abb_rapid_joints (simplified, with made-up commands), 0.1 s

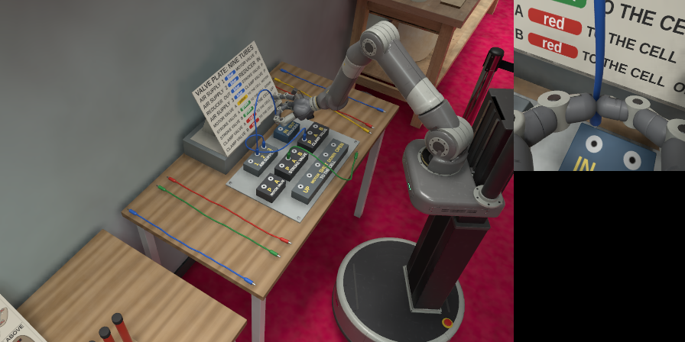R joints 42 51 -7 110 117 56 -84, 625 -405 962, 84 -15 -51, -17 -98 0, 0, tips 0 -15 159, 30 92 177, 0 7 162, -30 104 173. Torso joints 862. Base. Camera 625 1178 2344, 3 -67 -74, -100 -6 0
MoveAbsJ [42.0,51.0,-6.6,110.0,117.4,56.1,-84.4], v10, fine, tool0;
g_MoveTo 0.0;
Set_thumb [0.0,-14.9,159.0];
Set_index [30.3,91.8,177.2];
Set_middle [0.0,6.9,161.5];
Set_ring [-30.3,103.6,173.1];
Set_torso [861.9];
Set_base [0.0,0.0,0.0];

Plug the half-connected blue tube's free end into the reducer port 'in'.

MoveAbsJ [42.1,51.1,-6.6,110.2,117.4,56.4,-84.6], v10, fine, tool0;
Set_thumb [0.0,-4.5,153.0];
Set_index [30.3,93.7,176.6];
Set_middle [0.0,-8.4,151.8];
Set_ring [-30.3,106.8,171.1];
Set_base [-0.1,0.0,0.0];
